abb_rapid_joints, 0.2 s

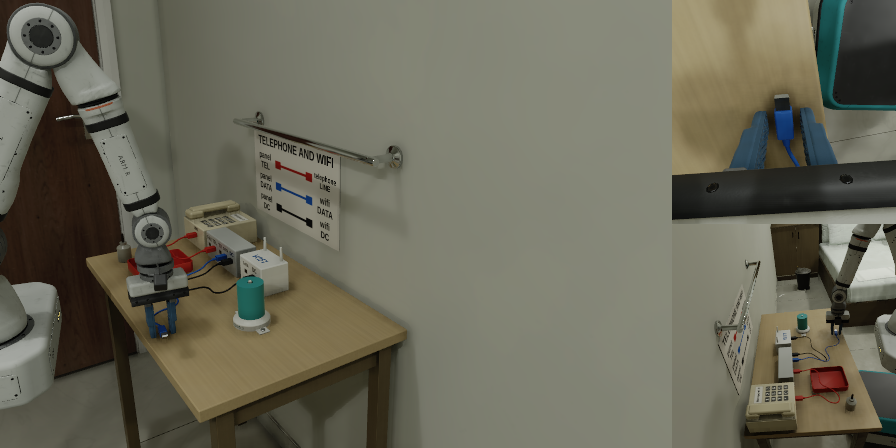R joints 2 21 144 0 15 82, 371 -8 12, 0 0 -100, -99 -11 0, 28. Torso joints 373. Base. Camera 327 -1073 598, 35 88 -33, 93 -37 1
MoveAbsJ [1.6,21.2,143.8,0.3,15.1,82.0], vmax, fine, tool0;
g_MoveTo 27.9;
Set_torso [373.5];
Set_base [0.0,0.0,0.0];

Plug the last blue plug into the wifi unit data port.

MoveAbsJ [1.6,21.4,143.8,0.3,15.0,82.1], vmax, fine, tool0;
g_MoveTo 0.0;
Set_base [-0.1,0.0,0.0];
